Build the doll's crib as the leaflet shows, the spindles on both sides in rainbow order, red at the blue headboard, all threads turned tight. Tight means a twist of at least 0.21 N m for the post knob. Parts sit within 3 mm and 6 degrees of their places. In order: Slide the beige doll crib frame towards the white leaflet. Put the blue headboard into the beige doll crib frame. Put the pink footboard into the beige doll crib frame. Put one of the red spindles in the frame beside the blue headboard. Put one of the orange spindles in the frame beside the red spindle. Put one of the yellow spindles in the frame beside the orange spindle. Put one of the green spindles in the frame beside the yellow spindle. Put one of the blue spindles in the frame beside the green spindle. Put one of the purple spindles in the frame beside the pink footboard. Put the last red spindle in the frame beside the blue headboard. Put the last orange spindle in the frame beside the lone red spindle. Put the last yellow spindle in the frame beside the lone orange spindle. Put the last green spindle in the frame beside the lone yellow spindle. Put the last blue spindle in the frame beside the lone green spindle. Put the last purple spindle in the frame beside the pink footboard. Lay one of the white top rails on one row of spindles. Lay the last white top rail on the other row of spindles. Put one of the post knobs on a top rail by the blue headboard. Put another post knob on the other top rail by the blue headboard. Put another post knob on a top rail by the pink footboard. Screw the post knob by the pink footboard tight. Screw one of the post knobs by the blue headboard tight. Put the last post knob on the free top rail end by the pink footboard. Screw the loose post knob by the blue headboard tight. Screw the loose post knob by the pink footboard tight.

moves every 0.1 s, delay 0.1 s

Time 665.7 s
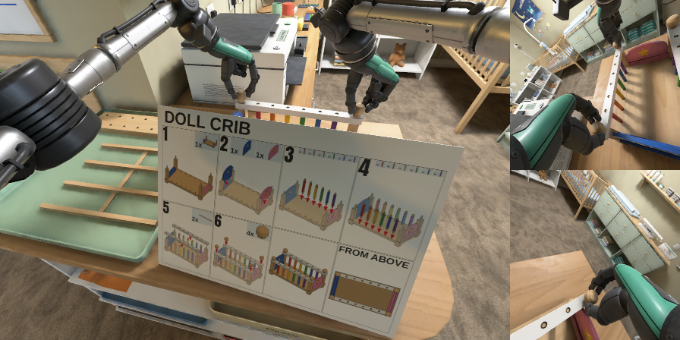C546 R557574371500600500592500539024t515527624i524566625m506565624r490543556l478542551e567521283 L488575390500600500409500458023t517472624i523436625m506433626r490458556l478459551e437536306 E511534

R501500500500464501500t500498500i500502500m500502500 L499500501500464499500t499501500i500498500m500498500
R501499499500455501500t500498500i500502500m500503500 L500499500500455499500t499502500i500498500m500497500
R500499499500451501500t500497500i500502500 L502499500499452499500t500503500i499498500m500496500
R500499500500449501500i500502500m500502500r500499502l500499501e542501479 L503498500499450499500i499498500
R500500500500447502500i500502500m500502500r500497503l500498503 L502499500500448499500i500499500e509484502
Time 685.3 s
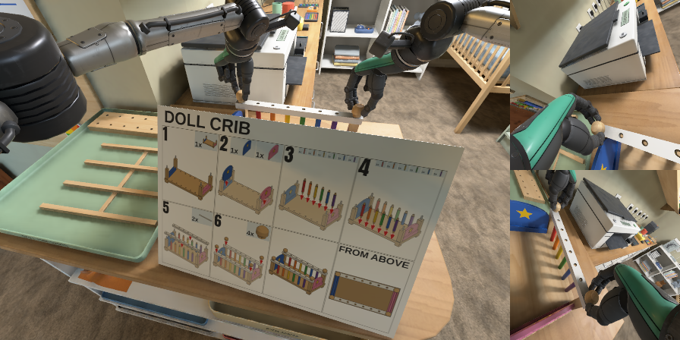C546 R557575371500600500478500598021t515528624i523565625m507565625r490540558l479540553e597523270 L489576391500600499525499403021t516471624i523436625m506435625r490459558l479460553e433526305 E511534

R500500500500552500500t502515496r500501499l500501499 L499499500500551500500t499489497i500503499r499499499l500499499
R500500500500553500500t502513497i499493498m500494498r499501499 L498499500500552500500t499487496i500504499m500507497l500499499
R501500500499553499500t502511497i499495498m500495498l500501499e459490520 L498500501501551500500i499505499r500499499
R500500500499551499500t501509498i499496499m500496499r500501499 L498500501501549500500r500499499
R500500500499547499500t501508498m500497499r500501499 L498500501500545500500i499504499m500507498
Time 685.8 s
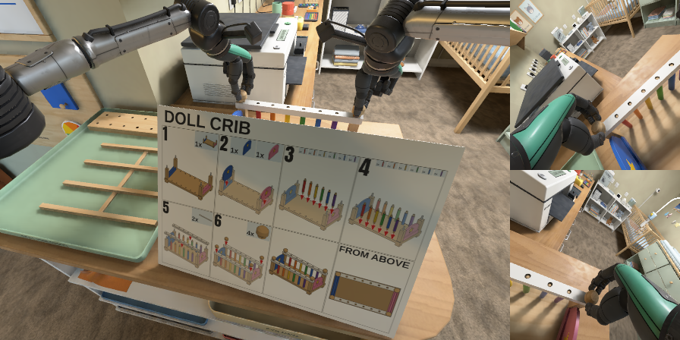C546 R557574371499600500562501578021t516528624i524564625m506564625r490542556l478542551e581516278 L489576391500600500440500420020t516471624i523437625m506435625r490458556l478458551e426533304 E511534

R500500500500542499500 L498501501500542500500
R500500499499534499500 L499501500500534500500t497487497r500499500
R500500499499519500500i500497499m500498499 L499502500500519500500
R500500499500507500500 L499502500499507500500t496488497m500506498
Lt496489497i500504499
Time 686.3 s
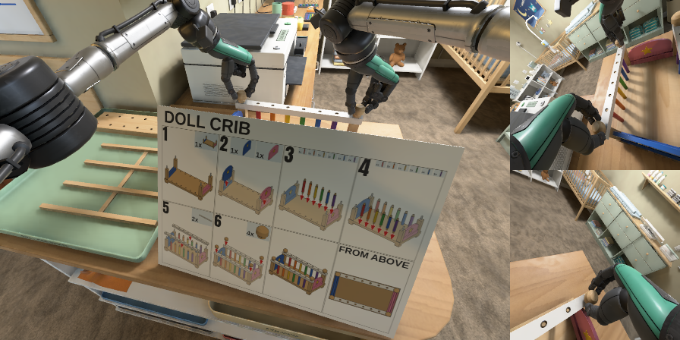C546 R557575371499600500594501533022t515528624i524565625m506564625r490543556l478542551e566521283 L488575391501600501407501463020t517471624i523436625m506435626r490457556l478458551e438535306 E511534

Rt501510498i499495499m500497499 Lt495491497m500505498
Rt501508498 Lt496492498i500503500
R500500501500499500500t500503500i499498500m500499500 Lt499497499i499501499m500502499
R500500501500497500500t500499500i500501500m500501500 L500501500500497500500t501500500i499500500m499500500
R500500501500486500500t500499500 L500501501500485500500t501501500i500499500m500499500e477499497
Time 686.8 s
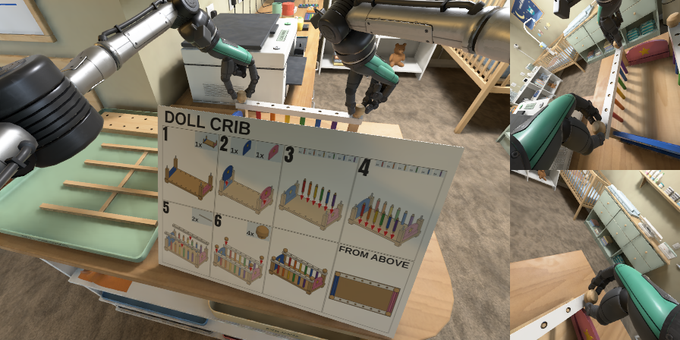C546 R557575371500600500594500535023t515527625i524565626m506565625r490543556l478542551e567521283 L488575391501600501407501463022t516472624i524435625m506434626r490457556l478458551e438535306 E511534

R500500500500472500500t500499500i500502500m500502500 L499500501499471500500t501501500i500498500m500498500
R500499499500461501500t500498500i500503500m500503500e543487485 L500499500499461499500t500502500i500498500m500497500
R501499499500455501500t500497500i500504500m500504500 L502499499500457499500t500504500i500496500m500496500
R501500499500452501500 L502499499500454499500t500503500
R500499500500450501500i500502500m500502500r500500503l500498504e540503480 L502499500499450499500i500498500m500498500r500501502l500501501e501482498
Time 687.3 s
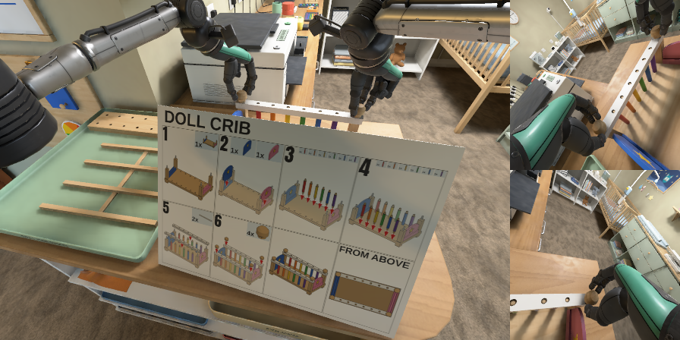C546 R557574371500600499561500579030t515524625i524569625m506569625r490543556l478542551e586517276 L488575391500600500441500419030t516476624i524431625m506430626r490457556l478458551e425531303 E511534

R500500500500448501500r500499504l500499503 L502499500499448499500t499501500r500500504l500501503
R500499500501448502500m500501500r500498507l501498505 L502499501500449499500r500501505l500501503
R500500500501450502500r500499504l501500503e519519491 L501499500500450500500r500501503l501502505e534490505
R500499500501451502500r500500503l500500503 L501499501499451500500i500499500r500503504l500501503
R500499500501451502500r500500502l500500502 L501499500499451500500r500502504l500500503
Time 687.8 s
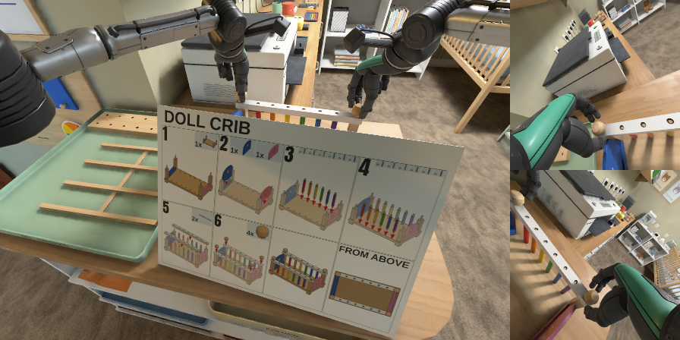C546 R557575371501600499479501598033t515523625i524571626m506571625r490541563l479540556e597524270 L488576391501600500524500403032t515477624i524430625m506429626r490458561l478461556e437525305 E511534

R500500500501459502500r500500502 L501501499499459500500l500500502
R500500500500472501500r500500502l500500501 L501501498499471500500r500500502l501501502
R499500500500482501500l500500501 L500500499499481500500l501500501
R499499499500485501500r500499501 L499499499500485500500l501500501
R499500499500486500500 L500500499500486501500l500500501
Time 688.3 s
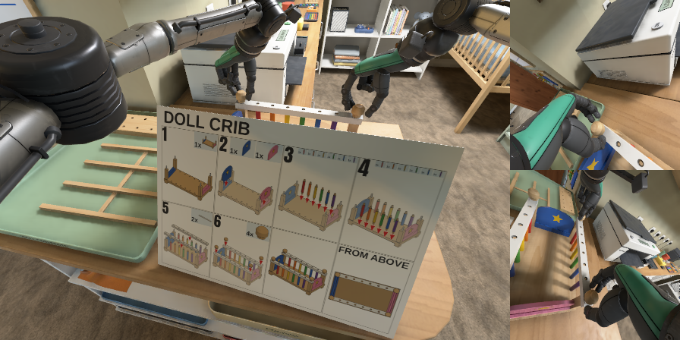C546 R557575371499600500429500571033t515523625i524571626m506571625r490541566l478540559e593532274 L489575392501600500573499432033t515477624i524429625m506429626r490460566l479461559e455527305 E511534

R500500500500486500500l501499501 L500501499500486501500
R500500501500486500500 L500500500499486500500
R500500500500487500500 L499499499500487500500
R499499499500492500500 Le535507488
L500500498
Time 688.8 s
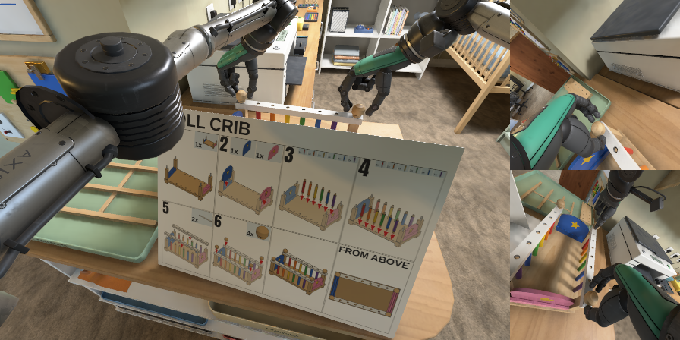C546 R557575371500600500416500554033t515523625i524571626m506571625r490540566l479539560e585533278 L489576392501600500586499449033t515477624i524429625m506429626r490460566l479461560e473530301 E511534

hold
L499500499500500500500
hold
L500499500
hold
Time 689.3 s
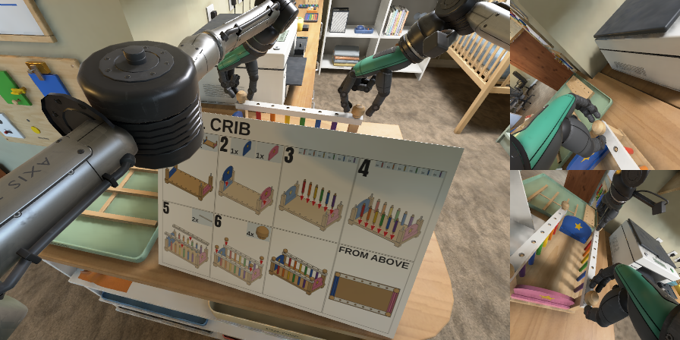C546 R557575371500600500416500554033t515523625i524571626m506571625r490540566l479539560e585533278 L489576392501600500586499449033t515477624i524429625m506429626r490460566l479461560e474531301 E511534

hold
R500499500500501500500t500505500i499495500m500497500 Lt500496500i500503500m500505499
Rt500506500i499494500m500495500 L500500500500501500500t500495500i500504500m500506499e495498503
R500500500500502500500i500495500 Li500504500m500505500e490498504
Rt500502500i500499500m500501500 L499500500500502500500t500497500i500504500m500499500
R500500499500502500500t500506498i500498499m500499499r500500499l500500499 Lt500497499i500501500m500501499
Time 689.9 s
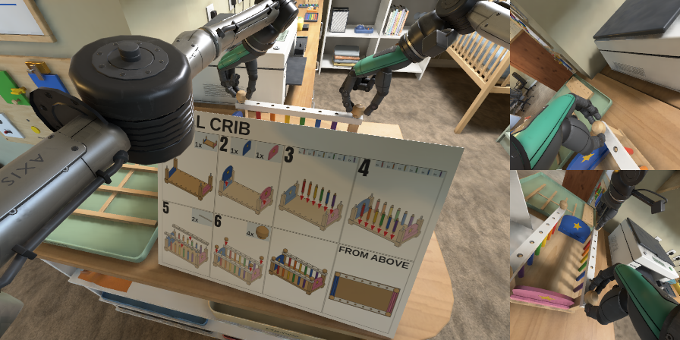C546 R557575371500600499417500555025t515527625i524565626m506567625r490540566l479539560e586533278 L489576392500600500585500448024t515472624i524434625m506433625r490460566l479461560e470530302 E511534

R500500500500503500500t501512496i499495498m500496498r500500497l500500497 L500499500500503500500t500493498i499502499m500504498r500499498l501500498
R500500500500510500500t501516495i499493498m500494498l501500497e512495493 L500499501500510500500t500494498i499501499m500503499r500500497
R499499500500517500500i499492498r500500497l501501497 L500499501500518500500m500503499r500500497l501500497
R499499500500522500500t502516496m500495499r500500497l501501497 L499499500500522500500t501493499i500502500m500504499r500500497
R499499500500523500500r500500497 L500499499500523500500t500491498i500502500m500505499r500500497l501500497
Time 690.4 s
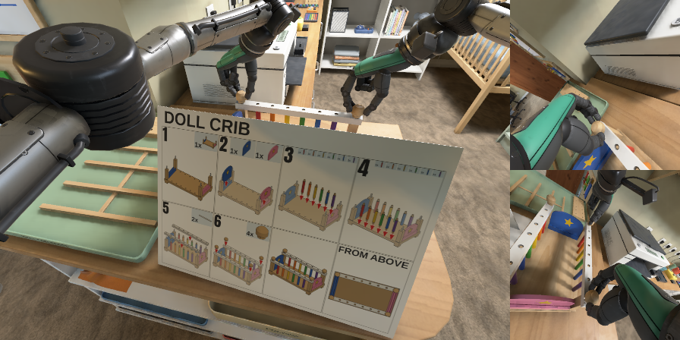C546 R557575371500600499430500571021t514529624i524564625m506565624r490540562l479540555e593531274 L489576392500600500573500431022t516471624i523435625m506434625r490460562l479461556e456527306 E511534

R500499500500528499500r500500497l500500498 L500499500500527500500t499488497i500504499m500506498r500500497
R500500500500537499500t503511497i499495499m500497499r500501497l500500498 L499499501500537500500t499487496m500507497r500500497l500500498
R500500500500544499500t502509498i499496499m500498499l500500498e505474493 L499499500500545500500t499489497m500507498r500499497l500500498
R499500500500548500500i499495499r500501498l500501498 L498499500500549499500t499487496m500507498
R500500501499550500500t502510498m500497499 L498500501500550499500r499499498l500499498
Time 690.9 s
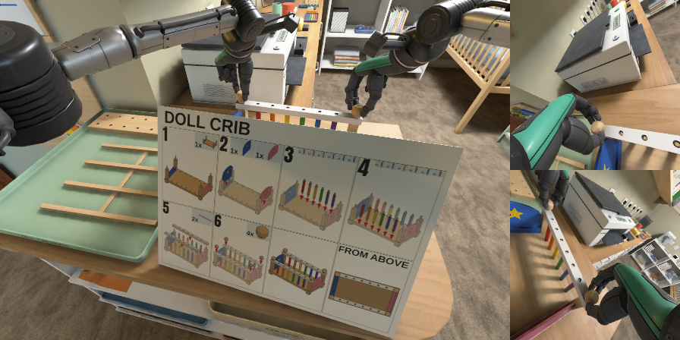C546 R557575371500600500486500599022t515529624i524565625m506566624r490541558l479540552e597522270 L489576391500600499516499401020t517470624i524436624m506434625r491460558l479461553e433527305 E511534

R500500501499552500500 L498500501501551500500t499485495i499505499m500509497r499499499
R500500501500553499500t503511497r499501499l500501499e468485515 L498500501501551500500l500499499
R500500501500553498500 L497500501501551500500t498485495r500498499l500499499
R500500501499551499500t502509497r500501499 L497500502501550500500
R500500500499547499500t502509498r500502499 L498501502501546500500
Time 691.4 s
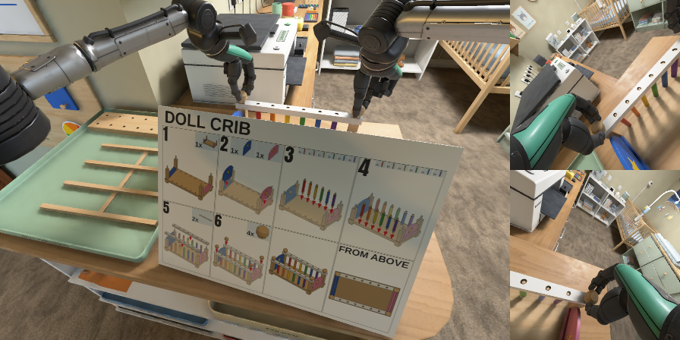C546 R557575371499600500574500567022t515528624i524564625m507565624r490542556l478542551e581516278 L489575391500600500428500431020t517470624i523436625m507435625r490457556l478459551e426534304 E511534

R500500500499543499500i499496499m500498500e451510518 L498501502500542500500
R500500499499535499500t502511497m499498499 L499502501500534500500t497486496i500504499m499508497l500499500
R500500499499520500500 L499502500500520500500
hold
Ri499495498 Lt496487496
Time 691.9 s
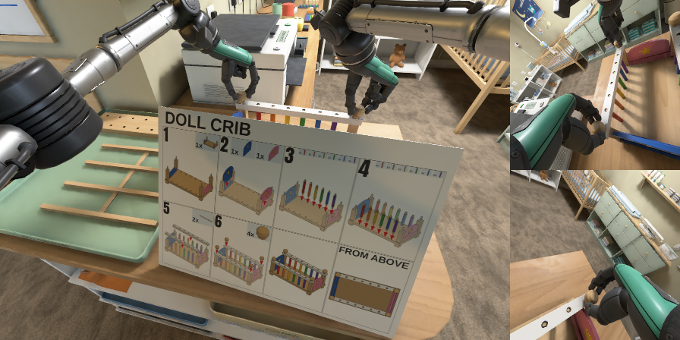C546 R557575371499600500594501534021t515529624i524565625m506565624r490543556l478542551e566521283 L489575391500600500407501463020t517470624i524436625m506434625r490457556l478458551e439535306 E511534

Rt502511497i499494498
Rt501510498i499495499 Lt496489497i499503499m500507497
Rt500504499i500498500m500499500 L499501501499499500500t499496499i500501500m500503499
R500500500500498500500t500499500i500501500m500501500 L499501501499497500500t501500500i500499500m500500501
R500500500500486500500t500499500i500501500 L499501502500486500500t500501500i500499500m500499500
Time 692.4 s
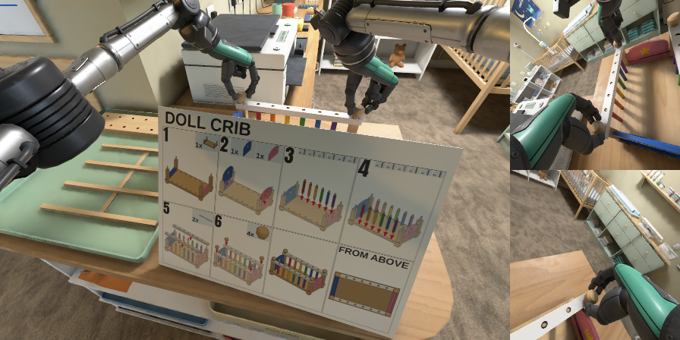C546 R557575371500600500593500536024t515527624i524566625m506565624r490543556l478542551e566521283 L488575391500600500408500461022t518471624i524435625m506433626r490457556l478458551e439535306 E511534

R500500500500471500500t500499500i500502500m500502500 L500501501500472500500t500502500i500498500m500499500e463500495
R501499500500461501500t500498500i500502500m500503500e543485484 L500500500500461499500t499502500i500498500m500498500
R501499499500456501500t500497500i500504500m500504500 L502499499500456499500t500503500i500498500m500497500
R500499499500452501500t500497500m500501500 L502498500500453499500t500502500i500498500
R500500499500449501500 L503498500500451499500i500499500
